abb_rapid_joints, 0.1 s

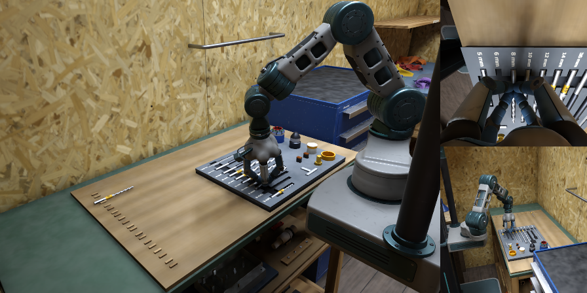R joints 71 -119 29 110 8 47 87, 370 71 51, -1 -15 -99, 71 -70 10, 5, tips 0 -12 155, 11 0 155, 0 12 156, -13 0 156. Torso joints 580. Base. Camera -178 757 567, 67 -62 -42, -69 -73 -3
MoveAbsJ [71.0,-118.7,29.1,110.5,8.2,46.8,87.0], vmax, fine, tool0;
g_MoveTo 5.3;
Set_thumb [0.0,-12.2,155.2];
Set_index [11.4,0.0,155.4];
Set_middle [0.0,12.1,155.9];
Set_ring [-12.7,0.0,155.6];
Set_torso [580.2];
Set_base [0.0,0.0,0.0];

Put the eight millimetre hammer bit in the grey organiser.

MoveAbsJ [71.0,-118.8,28.9,110.4,8.1,46.8,87.0], vmax, fine, tool0;
g_MoveTo 0.0;
Set_thumb [0.0,-6.2,151.2];
Set_index [-0.6,0.0,147.4];
Set_middle [0.0,0.1,147.9];
Set_ring [-0.7,0.0,147.6];
